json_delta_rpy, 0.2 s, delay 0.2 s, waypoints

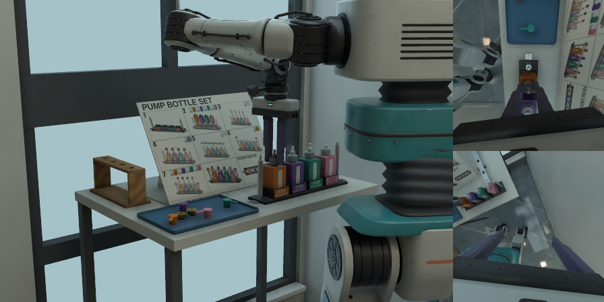R 315 -199 421, 0 0 -100, 0 -100 0, 128. L 367 241 114, 0 0 -100, 75 66 0, 29. Base. Camera -1168 563 465, 97 -12 -21, -12 -99 0

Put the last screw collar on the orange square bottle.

{"right": {"position": {"x": 0.2, "y": -0.3, "z": -0.1}}, "left": {"position": {"x": -0.1, "y": -0.1, "z": -0.6}, "rotation": {"roll": 0.0, "pitch": 0.0, "yaw": -0.2}, "grip": 0.30}, "base": {"forward": 0.4, "left": -0.1, "turn_left": 0.0}}
